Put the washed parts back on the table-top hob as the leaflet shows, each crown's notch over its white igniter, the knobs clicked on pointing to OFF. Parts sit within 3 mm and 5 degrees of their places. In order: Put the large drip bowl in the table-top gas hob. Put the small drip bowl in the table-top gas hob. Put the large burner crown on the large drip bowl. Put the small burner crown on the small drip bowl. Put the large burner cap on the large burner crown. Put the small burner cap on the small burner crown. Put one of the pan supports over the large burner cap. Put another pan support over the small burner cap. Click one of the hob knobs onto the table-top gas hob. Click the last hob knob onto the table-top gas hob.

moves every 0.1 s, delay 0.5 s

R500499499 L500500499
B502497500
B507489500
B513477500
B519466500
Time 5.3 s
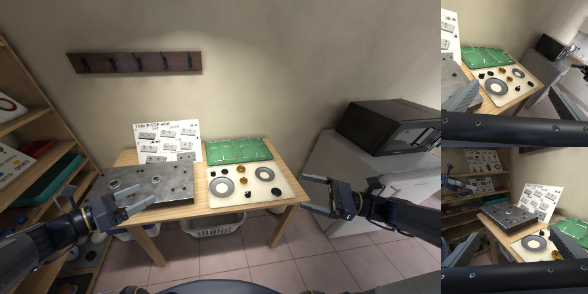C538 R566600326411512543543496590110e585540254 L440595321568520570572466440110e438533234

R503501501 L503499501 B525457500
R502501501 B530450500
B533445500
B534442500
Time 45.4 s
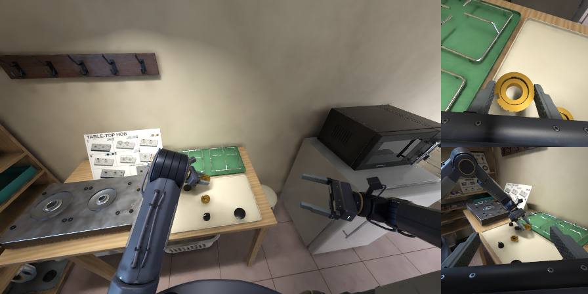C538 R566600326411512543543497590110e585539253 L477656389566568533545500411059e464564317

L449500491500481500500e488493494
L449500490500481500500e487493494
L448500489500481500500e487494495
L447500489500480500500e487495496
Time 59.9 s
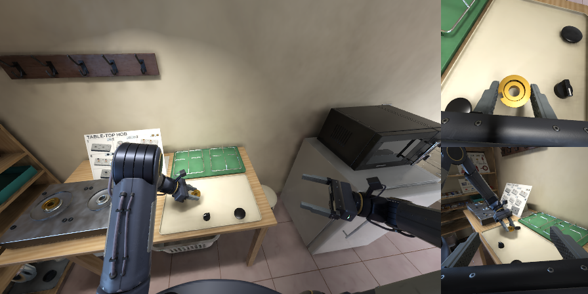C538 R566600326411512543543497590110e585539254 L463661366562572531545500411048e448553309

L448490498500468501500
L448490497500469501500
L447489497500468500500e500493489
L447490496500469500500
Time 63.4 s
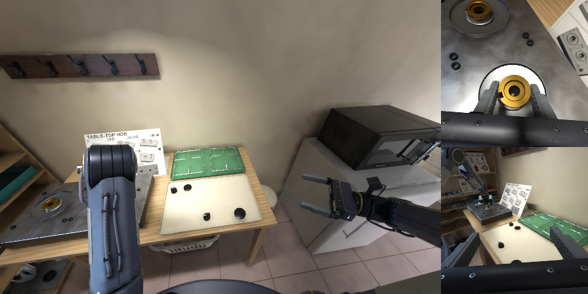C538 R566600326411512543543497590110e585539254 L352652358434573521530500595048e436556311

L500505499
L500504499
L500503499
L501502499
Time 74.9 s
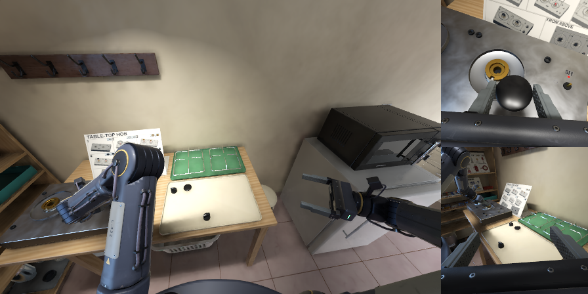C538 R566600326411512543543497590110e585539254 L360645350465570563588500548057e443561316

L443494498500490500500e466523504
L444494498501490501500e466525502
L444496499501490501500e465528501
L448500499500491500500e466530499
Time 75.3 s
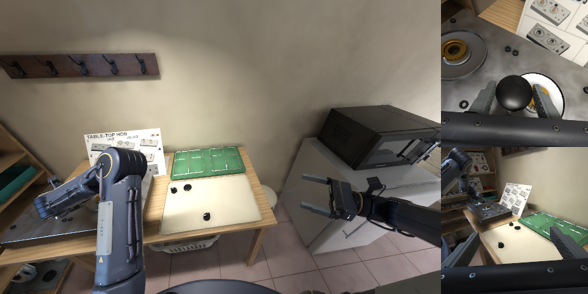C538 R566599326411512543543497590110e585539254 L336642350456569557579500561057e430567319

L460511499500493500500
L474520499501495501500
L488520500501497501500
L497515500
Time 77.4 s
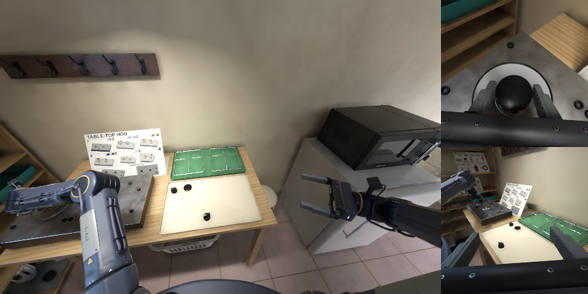C538 R566600326411512543543497590110e586539254 L297649350444569545563500578057e405588320

hold
hold
hold
hold
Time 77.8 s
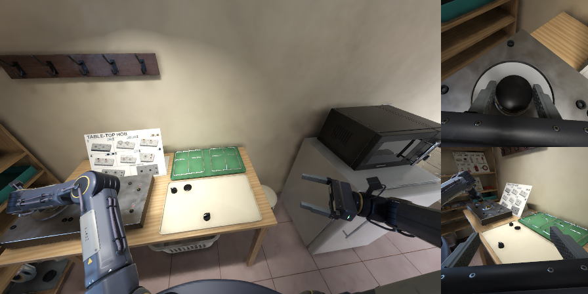C538 R566600326411512543543497590110e586539254 L297651350444569545563500578057e405589320

hold
L501491499e502499501
L504482500500501500500e505494501
L519478504500504500500
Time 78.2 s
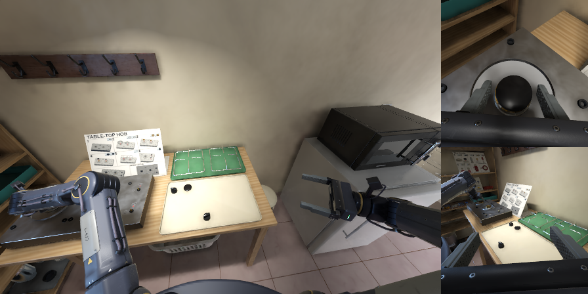C538 R566600326411512543543497590110e586539254 L297652350444569545563500578073e405589320

L535480507500506500500
L549488510500508500500e535472505
L556495512500509500500e538474505
L558499512500510500500e539477503
L557501511499510500497e537479500
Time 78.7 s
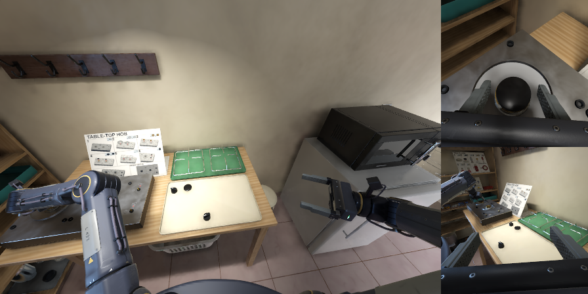C538 R566599326411512543543497590110e586539254 L298648350444570546563500577073e408586320

L559501512499511499500e537480499
L559501512500510499500e536482497
L559501512500510499500e536484496
L558502512500510500500e536486494
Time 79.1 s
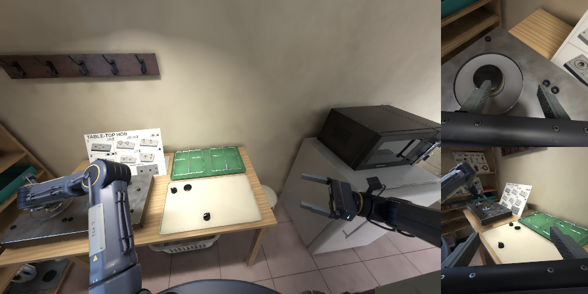C538 R566600326411512543543497590110e585540254 L318644355450569552572500569073e423575322

L557501511500510500500e535487493
L558502511499510499500e535488492
L558501512499510499500e535490491
L556501512500510500500e534492490
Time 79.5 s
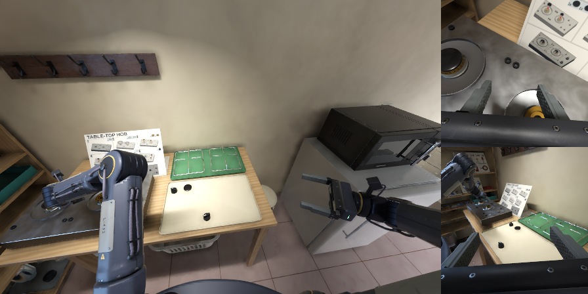C538 R566600326411512543543497590110e585539254 L343644360458570558581500558070e438567320

L556501511500510500500e533493489
L557501511500510499497e533494488
L557501511500510499500e532495487
L556501511500510500500e531496486
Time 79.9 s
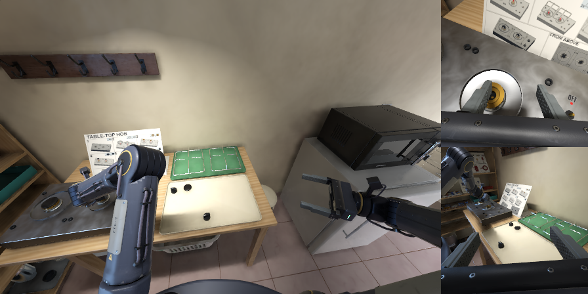C538 R566599326411512543543497590110e585539254 L367645365467570563589500546070e453562317

L558501511499511500500e532497484
L558502511499511500500e531499484
L556502510500510499500e528499484
L557501511500510499500e527499483
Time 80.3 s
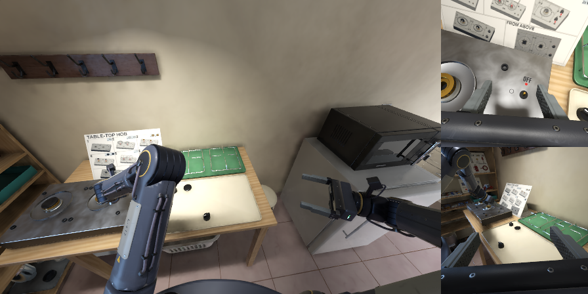C538 R566600326411512543543497590110e585539254 L391645369477570567594500533070e467559312

L558501511500510500500e526500482
L555502510500510500500e523502484
L553508510500509500500e522506489
L546514509500508499497e521512496
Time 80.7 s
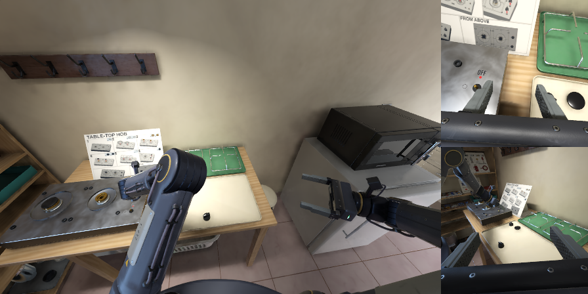C538 R566600326411512543543497590110e585539254 L415646374487571569598500518067e480558305

L530523505500505500497
L516529502500503500497
L505526500500502500497
L501518500500501499500
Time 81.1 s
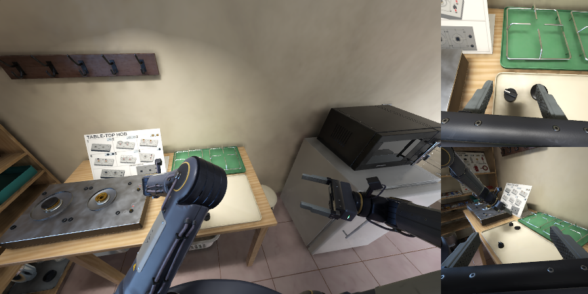C538 R566600326411512543543497590110e585539254 L439647379497571570600500504067e490559298

L499509499
hold
hold
hold
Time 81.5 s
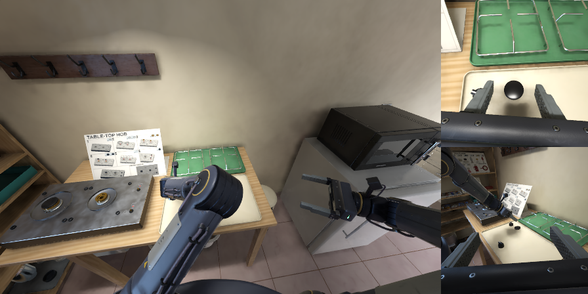C538 R566600326411512543543497590110e585539254 L450658381501571570600500498064e497568301

hold
hold
L498500499
hold
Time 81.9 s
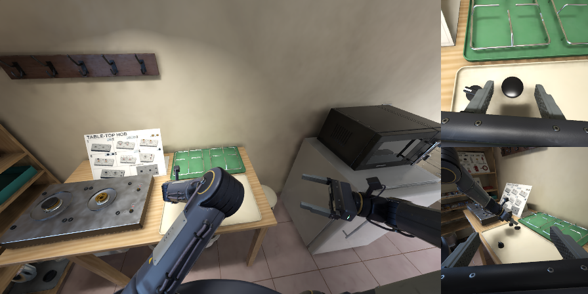C538 R566600326411512543543497590110e585539254 L451661381502571570600500497064e497570303

L498500499
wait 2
L499506504
L499513510
L498522514e503524516
L499526514
L499524508
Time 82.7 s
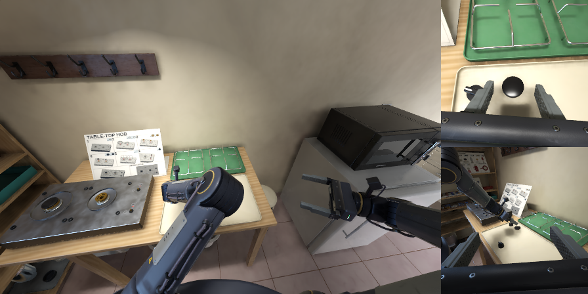C538 R566600326411512543543497590110e585539254 L450661381502571570600500497064e497570303

L499516503
L499508499
hold
hold
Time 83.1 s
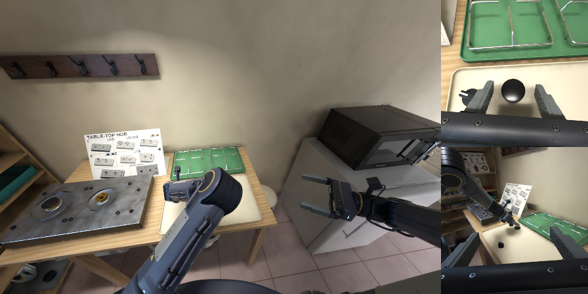C538 R566600326411512543543497590110e585539254 L450668385502571570600500497064e498578309

L499499499500500500460
L499499499500500500460
L499499499500500500460
hold
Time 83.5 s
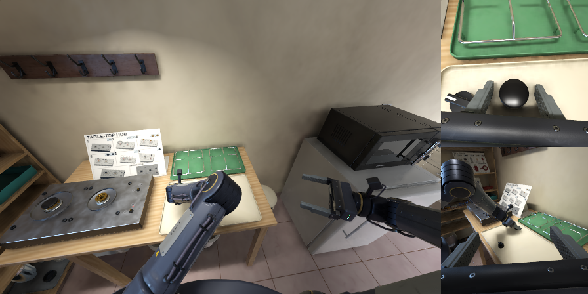C538 R566600326411512543543497590110e585539254 L450674387502571570600500497064e498583311

hold
L499500500500500500460
L499500500500500500490
L499500499500500500490
L499500499500500500490
hold
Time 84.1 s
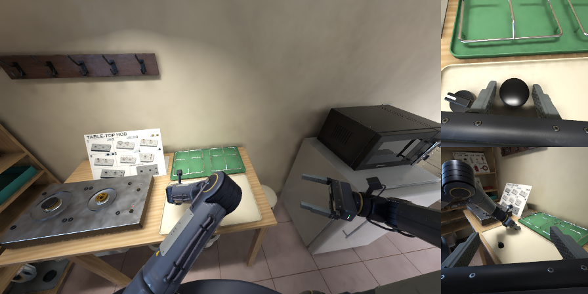C538 R566600326411512543543497590110e585539254 L450674387502571570600500497046e498582311

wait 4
L499491499
L498482499
L491470497501498500500e493475490
L481463494501496500500e488470489
L467466490500494500500e482472494
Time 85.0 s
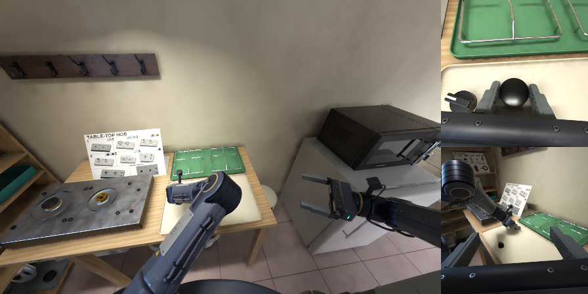C538 R566600326411512543543497590110e585539254 L450674387502571570600500497046e498582311

L453474486500491500500e478478500
L447483485500490499500e477487506
L445486484500490500500
L444487483500490500500
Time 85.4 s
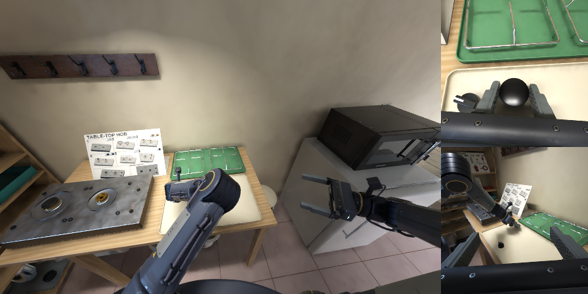C538 R566600326411512543543497590110e585539254 L448665386501571570600500499046e495573307

L445487483500489500500e474492508
L444487483500489500500e474494508
L445487483500489500500e473494507
L445488483500490500500e471494507
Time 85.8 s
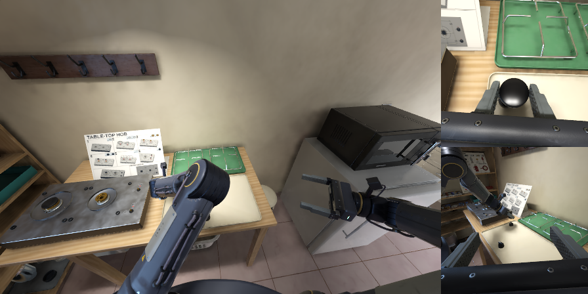C538 R566600326411512543543497590110e585540254 L429656381492571570599500511046e485566309

L445487483500489500500e470495506
L446488483500489500500e471496506
L446487483500490501500e470497505
L445487482500490501500e469499505
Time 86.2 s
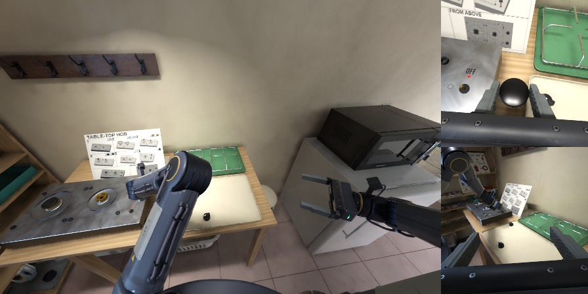C538 R566600326411512543543497590110e585539254 L409651376483571568597500524046e477563311

L445488482501489500500e469501505
L446490483501489500500e470503506
L449494484500490500500e471506507
L461506487500493500500e475511509
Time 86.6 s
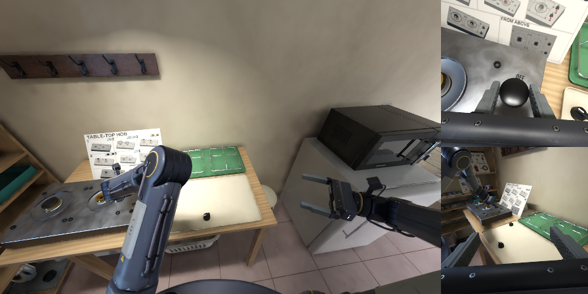C538 R566600326411512543543497590110e585539254 L384646368472572564591500541046e461560314

L473517491500495501500
L486519495500497501500
L495515497
L500508499
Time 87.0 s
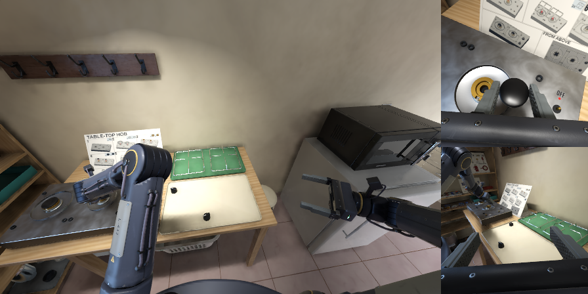C538 R566600326411512543543497590110e585539254 L361641361463571559584500554046e448561317

L501503499
hold
hold
hold
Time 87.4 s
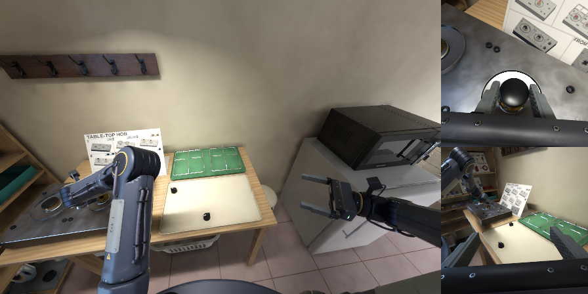C538 R566600326411512543543497590110e585539254 L351647358458571557581500559046e442566320

hold
L501499499
L501499500
hold
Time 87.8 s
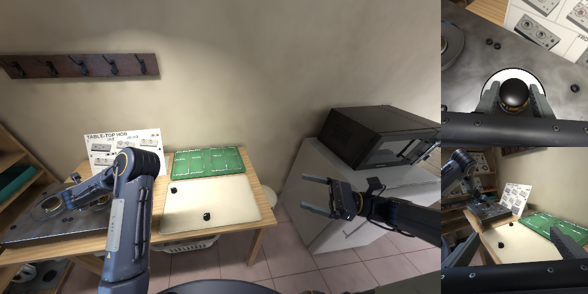C538 R566600326411512543543497590110e585539254 L351649358458571557581500559046e442567321

hold
L500499499
hold
L500500498
L501502497
L501504497
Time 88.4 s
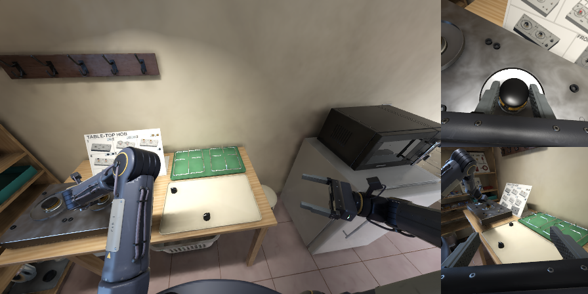C538 R566600326411512543543497590110e585539254 L351649359458571557581500559046e442567321

L501505499
L500505500
L500504499
L499503499500500500516
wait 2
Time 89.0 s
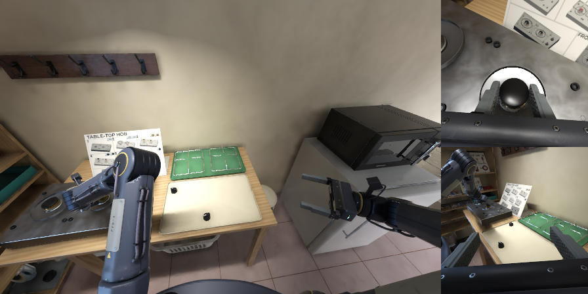C538 R566600326411512543543497590110e585539254 L352650358458571557581500559046e442567321

hold
L500500499
hold
hold
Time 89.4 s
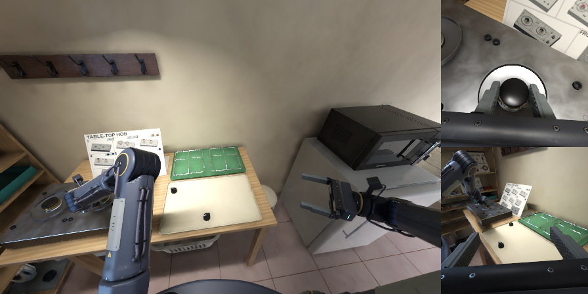C538 R566600326411512543543497590110e585539254 L352652358458571557581500559046e442568322

hold
L500491499e503497498
L503483501501500500497e507491495
L516479511501502500500e516487492
L529481521501504500500e524488492
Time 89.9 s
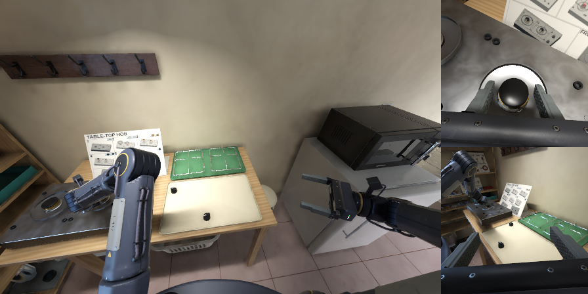C538 R566600326411512543543497590110e585539254 L352652358458571557581500559062e442568322

L540488529500506501500e530493494
L544496532501507501494e531498496
L546501534501507501500e530502498
L546502533501506500496e529503498
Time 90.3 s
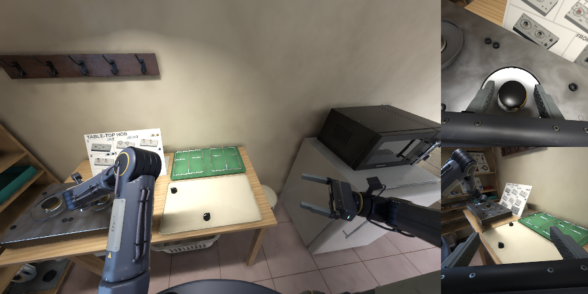C538 R566600326411512543543497590110e586539254 L354647360459571558581500558062e445565320

L547502534501507500500e528504498
L547502534501507500497e526505497
L546502534501507501500e524505497
L547501535501507501497e523506497
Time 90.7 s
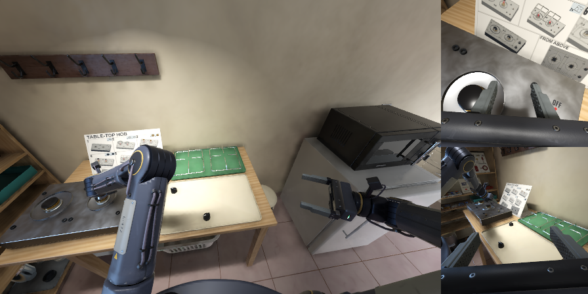C538 R566600326411512543543497590110e585539254 L372644373464570562586500551053e457563318

L547501534502507500500e520507498
L546502534502507500497e519508499
L546502533501506500500e517508500
L547502534501507500496e516510500
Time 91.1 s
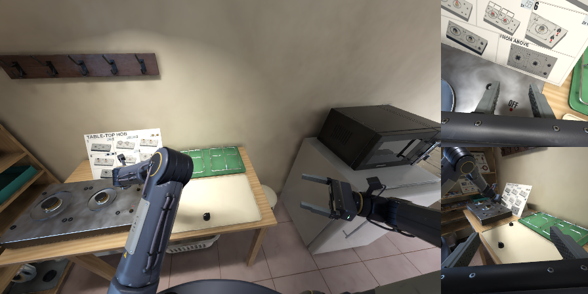C538 R566599326411512543543497590110e585539254 L391645387469569566591500542046e469565316

L545501533501507500500e514512501
L547501534501507500497e514514502
L545501533502506500500e513515504
L544502532502506500500e513518505
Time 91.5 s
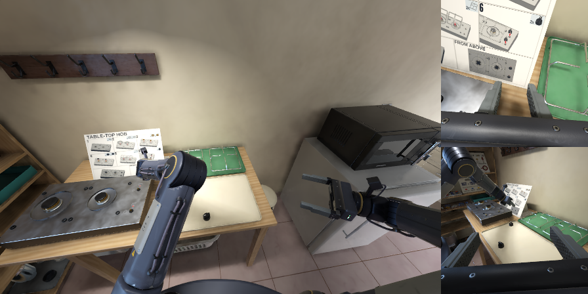C538 R566600326411512543543497590110e585539254 L411646402476568569594500533040e477568316

L538503528501506500500e511520506
L533506524501505500500
L519508514501503500500
L510509507501502500497
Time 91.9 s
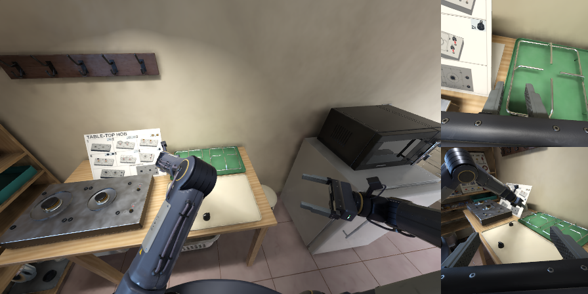C538 R566600326411512543543497590110e585539254 L431647416482567572597500524033e483574316

L502506501
hold
hold
hold
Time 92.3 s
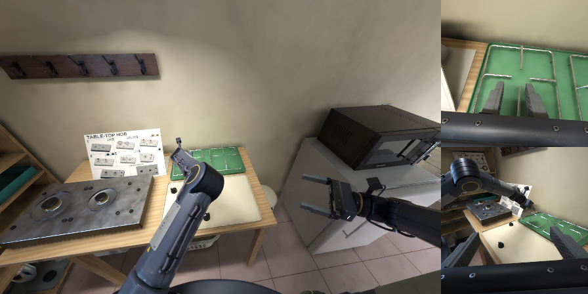C538 R566600326411512543543497590110e585539254 L445650426487566574598500518033e486581318

hold
hold
hold
hold
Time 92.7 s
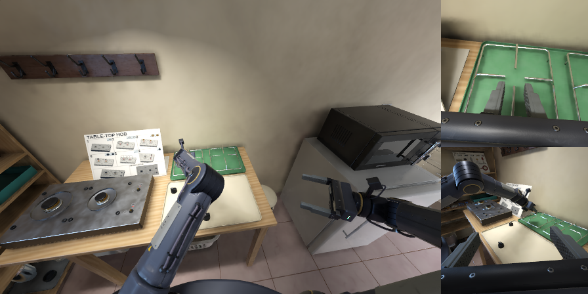C538 R566600326411512543543497590110e585539254 L446652427487565574599500517030e486582319

L498499499
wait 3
L499507502
L500517505
L500527507
L500532507e496523511
L499528504
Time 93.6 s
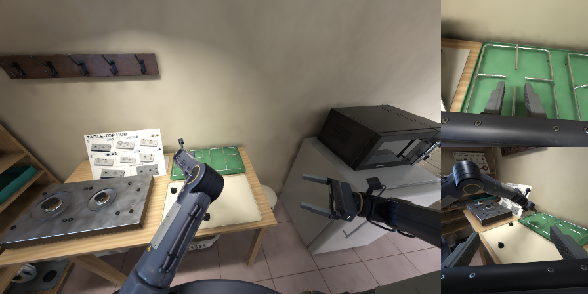C538 R566600326411512543543497590110e585539254 L445652427487565575599500517030e486582319

L500519501
L500508499
L499502499
hold
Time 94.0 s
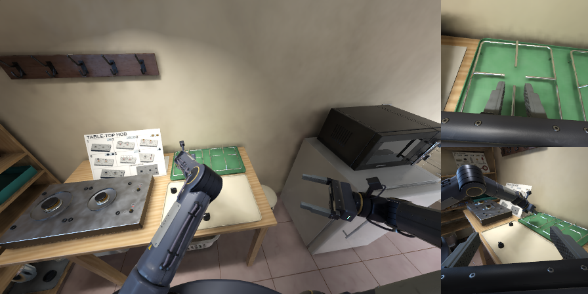C538 R566600326411512543543497590110e585539254 L446660429487566574599500517030e484589323

L499499499500500500470
hold
hold
hold
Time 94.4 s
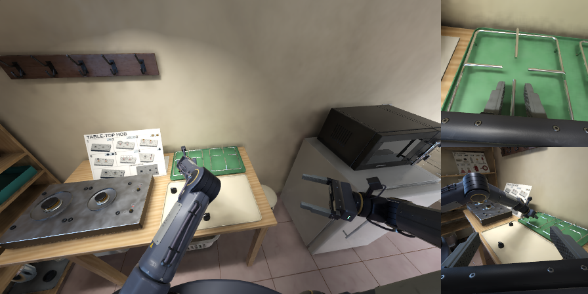C538 R566600326411512543543497590110e585539254 L446667430487565575599500517030e484592324

hold
hold
hold
hold
L499491499
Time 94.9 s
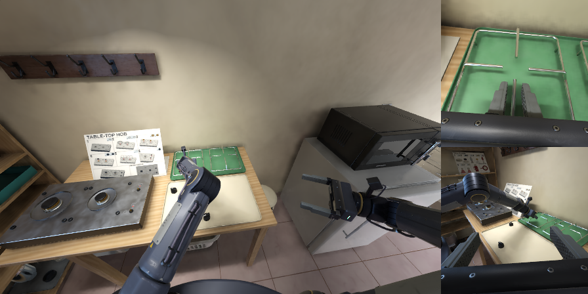C538 R566600326411512543543497590110e585539254 L446667430487566574599500517007e484592324

L499482497
L501470487
L503465474e513469480
L505463463e516463472
L505466456e516462468
L503470453e514464466
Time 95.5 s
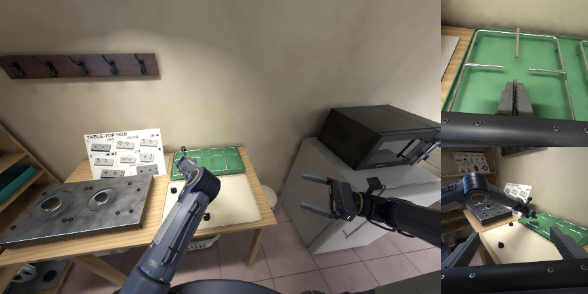C538 R566600326411512543543497590110e585539253 L446665430487566574599500517005e484589323

L500471451e512466464
L491474451e507471467
L481477453e502475472
L469483458e495480483
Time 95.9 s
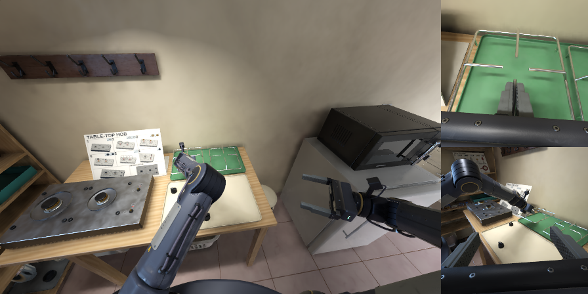C538 R566600326411512543543497590110e585539253 L447651418487566574599500517005e489575312

L460488465500500500500e488485494
L452493472e482491505
L447496476e476494513
L446498479e472496517
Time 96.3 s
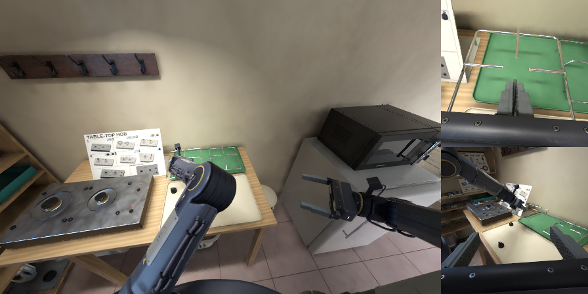C538 R566600326411512543543497590110e585539254 L445640399488566574599500517005e492561299

L446498480e468497517
L445499480e464498517
L446499480e462498516
L447499481e461500515
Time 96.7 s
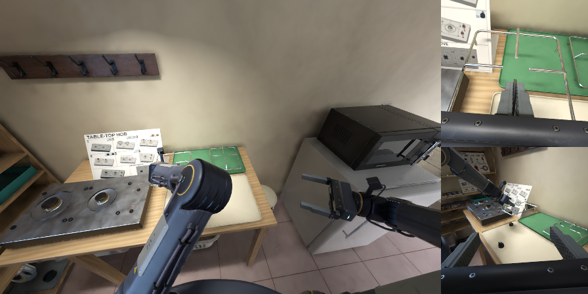C538 R566600326411512543543497590110e585539254 L429636385488566574599500516005e485557299

L447499481e459501514
L446499480e457503513
L447498480501500500500e456504511
L448499480e456506509
